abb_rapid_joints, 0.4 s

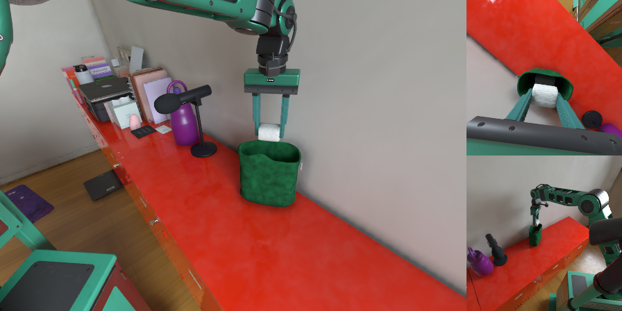R joints -53 39 -4 70 -6 69 -23, 708 501 916, 0 1 -100, -98 20 0, 57. Camera 672 -44 1228, -11 80 -59, 99 9 -6
MoveAbsJ [-53.0,39.4,-4.0,70.3,-6.1,69.2,-23.0], vmax, fine, tool0;
g_MoveTo 56.9;

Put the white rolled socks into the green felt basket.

MoveAbsJ [-53.5,42.8,-4.8,74.1,-5.9,62.5,-23.9], vmax, fine, tool0;
g_MoveTo 54.1;
